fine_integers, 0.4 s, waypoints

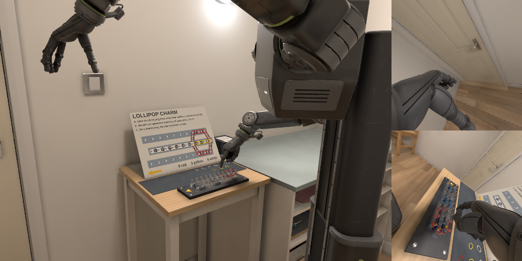R 166 -405 68, -2 -1 -100, 92 38 -2, 0, tips 28 65 79, 24 93 102, 5 33 54, -8 32 50, -18 32 46. L 569 71 461, 0 0 -100, -100 0 0, 81, tips 13 10 103, 18 -89 104, 3 -89 105, -11 -90 102, -24 -88 86. Base. Camera 238 682 466, 7 -97 -23, -100 -8 1
16597,-40502,6768,-17445,-26016,243,0,2773,6538,7901,2427,9276,10170,452,3341,5370,-821,3157,4957,-1843,3154,4598,56858,7084,46060,22214,-22210,-36,8060,1263,1031,10331,1774,-8900,10427,334,-8950,10526,-1054,-9011,10210,-2364,-8787,8574,0,0,0

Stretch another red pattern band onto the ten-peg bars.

14930,-44029,6428,-13304,-27764,1816,0,2772,6526,7901,2445,9325,10151,454,3334,5409,-822,3160,4954,-1828,3155,4588,56853,7029,46060,22216,-22213,-55,8060,1263,1031,10331,1774,-8900,10427,334,-8950,10525,-1054,-9011,10209,-2364,-8787,8574,-11,3,-3
